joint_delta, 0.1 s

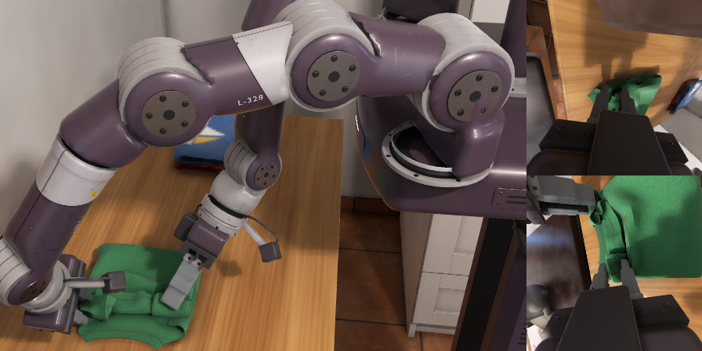R joints -52 57 28 84 13 -28 46, 395 200 833, 46 41 -79, -1 -88 -47, 25. L joints 19 76 10 59 38 54 -50, 529 237 829, -1 -54 -84, -4 -84 54, 22. Torso joints 784. Base. Camera 196 883 1555, 9 -80 -59, -99 -11 0

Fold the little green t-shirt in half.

R499500501500500497500507 L501501498503501498498504 B500500500
